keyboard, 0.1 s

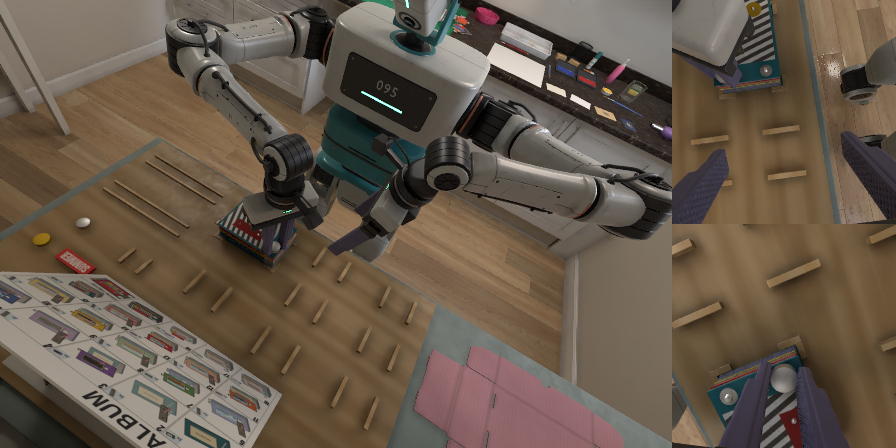R 6 609 380, 0 100 0, -86 0 -51, 24. L 150 521 386, -30 94 17, 48 -1 88, 109. Camera 684, 18 78 59, 97 -23 0

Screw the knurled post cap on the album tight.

R> x24
